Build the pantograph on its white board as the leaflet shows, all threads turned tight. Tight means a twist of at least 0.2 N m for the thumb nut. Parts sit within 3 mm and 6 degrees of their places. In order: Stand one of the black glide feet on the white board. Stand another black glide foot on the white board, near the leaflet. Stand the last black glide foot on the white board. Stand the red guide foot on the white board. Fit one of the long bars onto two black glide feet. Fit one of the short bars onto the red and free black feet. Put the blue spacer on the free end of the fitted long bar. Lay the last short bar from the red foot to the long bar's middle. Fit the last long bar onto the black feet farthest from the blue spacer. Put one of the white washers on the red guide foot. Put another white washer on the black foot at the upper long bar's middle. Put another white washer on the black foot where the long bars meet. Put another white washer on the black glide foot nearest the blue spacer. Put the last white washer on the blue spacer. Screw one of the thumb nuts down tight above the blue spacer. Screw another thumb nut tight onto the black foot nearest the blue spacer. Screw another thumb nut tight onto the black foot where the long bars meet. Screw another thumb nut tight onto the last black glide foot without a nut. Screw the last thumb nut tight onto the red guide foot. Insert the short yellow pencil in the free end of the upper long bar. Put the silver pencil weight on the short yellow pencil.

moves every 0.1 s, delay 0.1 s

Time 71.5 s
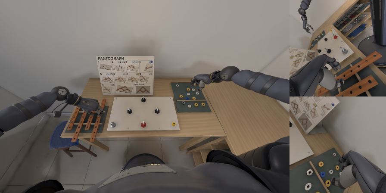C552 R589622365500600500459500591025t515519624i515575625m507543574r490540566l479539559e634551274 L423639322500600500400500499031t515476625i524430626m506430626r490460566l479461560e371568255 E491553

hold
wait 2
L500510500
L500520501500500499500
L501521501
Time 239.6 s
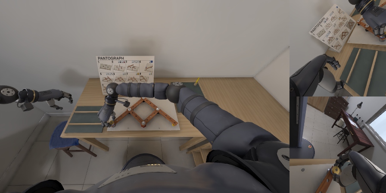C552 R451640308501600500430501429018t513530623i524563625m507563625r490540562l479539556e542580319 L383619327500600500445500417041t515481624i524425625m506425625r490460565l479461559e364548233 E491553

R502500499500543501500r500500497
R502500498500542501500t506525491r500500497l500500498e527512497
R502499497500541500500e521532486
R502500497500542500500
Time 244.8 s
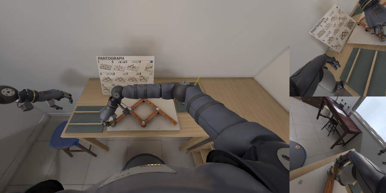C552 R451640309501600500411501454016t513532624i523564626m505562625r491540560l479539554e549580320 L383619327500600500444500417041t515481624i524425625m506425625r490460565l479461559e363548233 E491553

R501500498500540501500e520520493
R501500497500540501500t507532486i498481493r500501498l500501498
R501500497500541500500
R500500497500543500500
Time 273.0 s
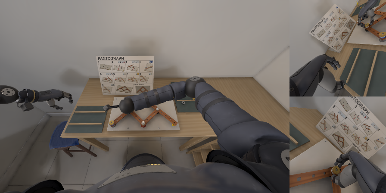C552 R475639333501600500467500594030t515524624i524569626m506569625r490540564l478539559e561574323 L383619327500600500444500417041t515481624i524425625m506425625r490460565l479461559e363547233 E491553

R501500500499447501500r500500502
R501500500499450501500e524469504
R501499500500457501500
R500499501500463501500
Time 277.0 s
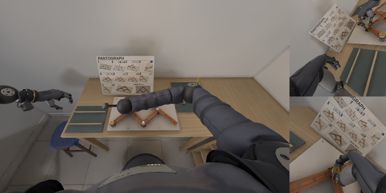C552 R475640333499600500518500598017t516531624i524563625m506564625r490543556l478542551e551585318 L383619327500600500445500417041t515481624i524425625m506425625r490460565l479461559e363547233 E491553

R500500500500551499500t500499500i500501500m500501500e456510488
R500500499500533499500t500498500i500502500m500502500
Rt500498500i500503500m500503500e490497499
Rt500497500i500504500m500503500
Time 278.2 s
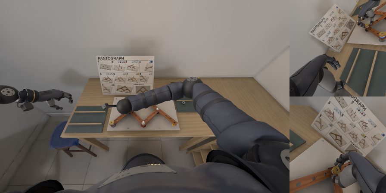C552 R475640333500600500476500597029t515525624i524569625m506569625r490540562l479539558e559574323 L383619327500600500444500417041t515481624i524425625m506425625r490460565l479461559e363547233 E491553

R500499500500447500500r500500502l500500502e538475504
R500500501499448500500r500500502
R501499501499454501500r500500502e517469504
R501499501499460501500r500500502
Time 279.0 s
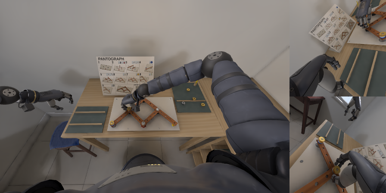C552 R476641333500600500401500512029t515525624i524570625m506569625r490540566l479539560e566549327 L383620327500600500444500417041t515481624i524425625m506425625r490460565l479461559e364547234 E491553

R500499501500482500500e509519498
R501500500500482500500
R501500500500478500500e509537495
R500500500500469500500e501548493
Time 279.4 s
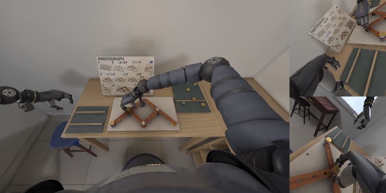C552 R475640333500600500402500482029t515525624i524570625m506569625r490540566l479539560e569560326 L383620327500600500444500417041t515481624i524425625m506425625r490460565l479461559e363548233 E491553

R500500500500462500500m500499500e489543493
R500500501500456500500t500502500i500499500m500498500
R500500500500451500500t501511498i499494499m500494498r500500498l500500498
R499500500500448500500t500507500i500492500m500495500r499500500l501500500e447501500
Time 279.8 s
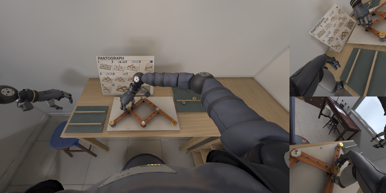C552 R475639334500600500433500426025t515527624i524568625m506567625r490540566l479539559e558572324 L383619327500600500445500417041t515481624i524425625m506425625r490460565l479461559e363548233 E491553

R499500500500447500500t500502500i500496500m500501500r500500501
R500499500500460500500t499497500i500502500m500501500r500500501l500500501
R500500500501480499500t500509497i499498499m500496498r500500499l500500499
R501501501501507499500t501521493i499492497m500490496r500500497l500500497
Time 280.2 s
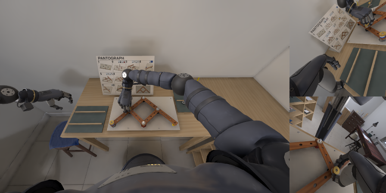C552 R475639334500600499484499401022t516528624i523565625m506566625r490540566l479539559e541571322 L383619327500600500445500417041t515481624i524425625m506425625r490460565l479461559e364548233 E491553

R502501500501534499500t502526490i498488496m499488495r500500497e537500505
R502500499501549500500t502524491r500500497l501501497
R502500499500553500500i498489497m499488496r500500497l501501497e555498502
R501500499500550501500r500500497
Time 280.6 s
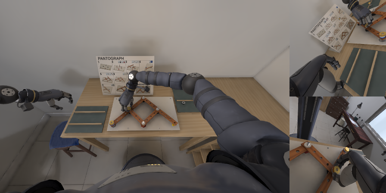C552 R475640333500600500428500431018t515531623i523564624m505564624r490540562l479540556e560571324 L383619327500600500444500417041t515481624i524425625m506425625r490460565l479461559e363548233 E491553

R500500500500543500500r500500497l500500498e536486500
R500500500500539500500r500501497l500500498e522476503
R500500500501534500500
R501500500500528500500r500501498l500501498
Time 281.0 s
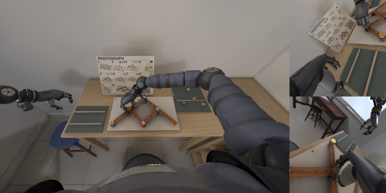C552 R475640333500600500401500484017t516531623i523564625m505564624r490541559l479540553e571563325 L383619327500600500444500417041t515481624i524425625m506425625r490460565l479461559e363548233 E491553

R500500500500525500500e501478503
R500500500500524500500i499489496r500501498
R501500499499526500500
R501500499500530500500l500501499
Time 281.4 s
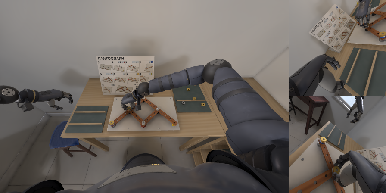C552 R475640333500600500402500522017t515531623i524563624m505564624r490542557l479541552e572559325 L383620327500600500445500417041t515481624i524425625m506425625r490460565l479461559e364548233 E491553

R500500500500533500500m500488495r499501499
R500500500500537500500e499530494
R500500500500544500500
R500500500500551500500e475530495
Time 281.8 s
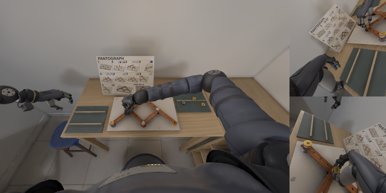C552 R475640333499600500429500571017t515531623i524563624m506564624r490542556l478542551e571572323 L383619327500600500445500417041t515481624i524425625m506425625r490460565l479461559e363548233 E491553

R500500500500554499500
R499500500500554499500e456525494
R500500500500554499500
R500500500500554499500t502516495i499493498m500492497
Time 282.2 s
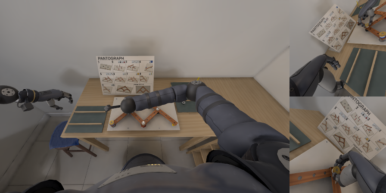C552 R475640333499600500503500600017t516531623i524563624m506564624r490542556l478542551e554583319 L383619327500600500445500417041t515481624i524425625m506425625r490460565l479461559e363548233 E491553

R500500500500554499500t500504499i500498499m500498499e453518485
R500500500500547499500t500499500i500501500m500501500e459504491
R500500500500526499500t500498500i500503500m500503500
Rt500498500i500503500m500503500
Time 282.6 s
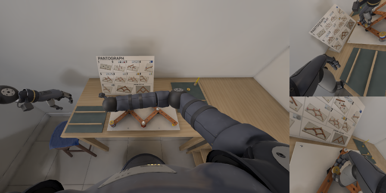C552 R475639333500600500563500578021t515529623i524565624m506566625r490542556l478542551e539587315 L383619327500600500445500417041t515481624i524425625m506425625r490460565l479461559e364548233 E491553

R501500499500501500500
Rt500499500i500501500
hold
Ri500499500
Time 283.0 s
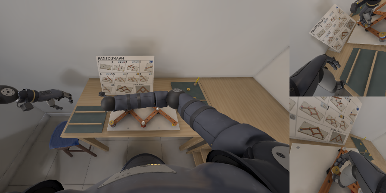C552 R475639333500600500563500577025t515528623i524567624m506568625r490542556l478542551e538587315 L383619327500600500445500417041t515481624i524425625m506425625r490460565l479461559e363548233 E491553

R500500500500499500500t500498500i500500501r500499502l500499502
R500500500500483500500t500497501i500501501r500499504l500499503e511483511
R501500500500462500500i500502501m500501501r501497505l501498506e527472519
R502500500500451500500r500499506l500499504
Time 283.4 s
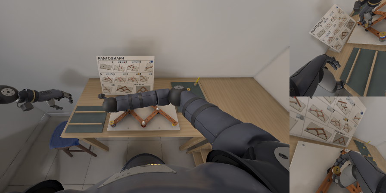C552 R475640333500600501539499592028t515525624i524568625m506568625r490541560l478540554e544581319 L383619327500600500445500417041t515481624i524425625m506425625r490460565l479461559e364548233 E491553

R502500500499448500500i500502500r500500504l500500503
R502499500499447500500r500501503l500500502
R501499500500447501500r500500502
R500499500500447501500r500500502e540476504
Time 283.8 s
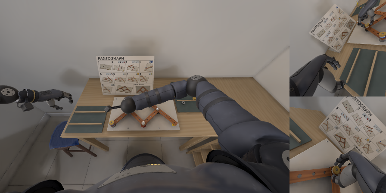C552 R475640333501600500461500592030t515525624i524569625m506569626r490541564l478540558e563573323 L383619327500600500444500417041t515481624i524425625m506425625r490460565l479461559e363548233 E491553

R501499500499447501500l501500501
R501499500499452501500r500500501e519468504
R500499501500460501500
R499499501500464501500l500499501
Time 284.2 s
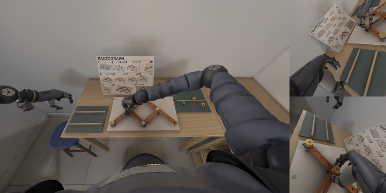C552 R475640333501600500410500543030t515525624i524569625m506569626r490540566l479540559e571559325 L383619327500600500445500417041t515481624i524425625m506425625r490460565l479461559e363548233 E491553

R499499501499470501500
R500499503500478500500
R500499503500482500500e492490502
R499499501500483500500
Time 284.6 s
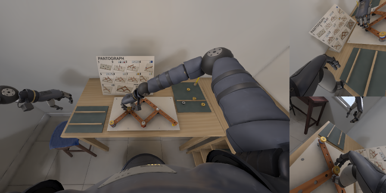C552 R476640333500600500400500506030t515525624i524569625m506569626r490540566l478539559e566547327 L383620327500600500444500417041t515481624i524425625m506425625r490460565l479461559e364548233 E491553

R500500500500482500500e513530497
R501500500500481500500
R501501500500474500500e505542494
R499500500500465500500e495548492
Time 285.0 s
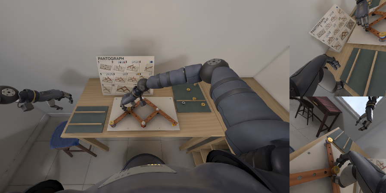C552 R475640333500600500403500475030t515525624i524569625m506569626r490540566l478539560e569562325 L383619327500600500444500417041t515481624i524425625m506425625r490460565l479461559e363548233 E491553

R500500500500459500500t500501500i499499500m500499500
R500500501500453500500t501508498i499496499m500496498r500500499l501500499
R500500501500448500500t500505500i500495500m501495500r500500501l501500500
R499500500500446500500m501495500e444500497
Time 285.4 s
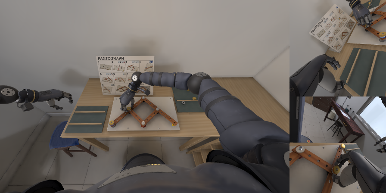C552 R475640334500600500442500418022t516530623i523567625m506567625r490540565l479539559e555572324 L383619327500600500445500417041t515481624i524425625m506425625r490460565l479461559e363548233 E491553

R499500500500453500500t499498501i500497501m500501501r500500501
R500499500500472499500t500502500i500499500m500499500
R502499500501496499500t501513496i499494498m499494497r500500498l500500498
R502500501501524500500t502524492i498490496m499488495r500500497e527499505
